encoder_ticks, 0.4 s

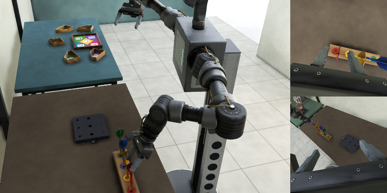R joints 114 52 -57 138 -66 17 -41, 404 -132 534, 38 69 -61, 87 -49 -1, 110. L joints 101 93 -104 124 -67 -20 -51, 413 547 200, 45 9 -89, 20 -98 0, 52. Torso joints 919. Base. Camera 452 1421 1077, -8 -84 -54, -100 9 2
3349,2636,1401,3617,1293,2245,1576,110,3201,3102,861,3461,1285,1817,1465,52,919,0,0,2048

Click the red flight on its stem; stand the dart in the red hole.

3349,2635,1400,3616,1292,2244,1576,110,3246,3098,942,3479,1167,1879,1510,52,919,0,0,2048
